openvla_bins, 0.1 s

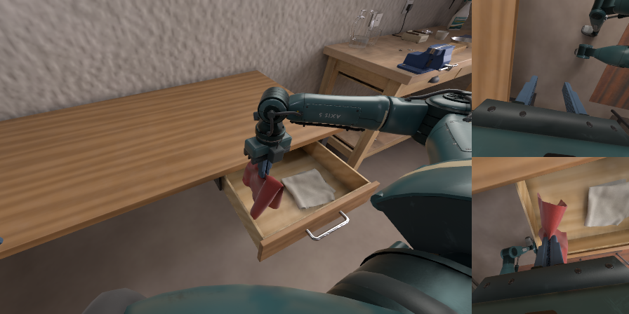R 78 42 579, -1 73 68, 89 -31 35, 4. L -400 161 327, 9 70 71, 48 60 -64, 50. Base. Head -29 43. Camera 1303, 0 -73 -68

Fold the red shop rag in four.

126 135 131 125 126 130 12 128 128 128 128 128 128 117 128 128 128 128 128
